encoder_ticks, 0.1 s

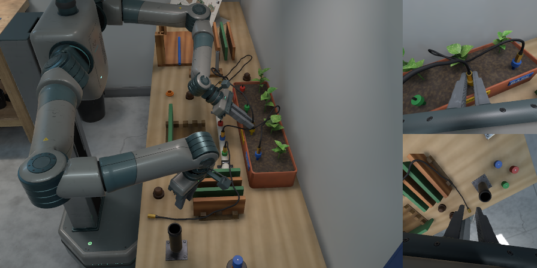R joints 116 85 -115 103 -75 97 61, 421 -554 221, -19 17 -97, -68 -73 0, 28. L joints 85 4 -110 99 -155 73 -79, 690 -132 135, 77 -21 -60, -26 -97 0, 15. Torso joints 793. Base. Camera 438 -1171 1055, 4 73 -68, 100 -6 0
3365,3019,735,3220,1191,3152,2740,28,3014,2097,795,3179,285,2874,1154,15,793,0,0,2048

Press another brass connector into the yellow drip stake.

3366,3021,736,3222,1191,3153,2740,28,3018,2097,797,3179,293,2871,1149,0,793,0,0,2048
